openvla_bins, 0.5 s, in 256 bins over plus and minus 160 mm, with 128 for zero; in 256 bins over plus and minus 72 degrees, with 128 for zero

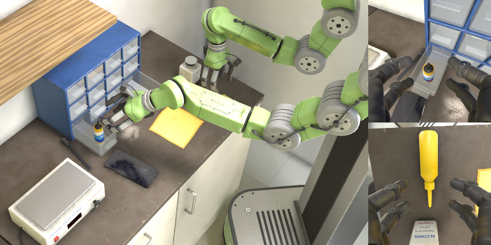R 116 -136 1850, 6 71 70, -61 58 -54, 60, tips 18 -38 147, 18 38 147, -18 38 147, -18 -38 147. L -222 -23 1627, -80 23 55, 23 -73 64, 50, tips 19 33 147, 18 -33 147, -18 -32 146, -18 33 146. Camera 1405, 7 -64 -77

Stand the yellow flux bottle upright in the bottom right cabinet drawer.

129 135 134 128 128 128 99 128 133 128 128 122 128 128 122 128 128 134 128 128 128 128 128 128 128 102 128 128 128 128 128 128 128 128 128 128 128 128
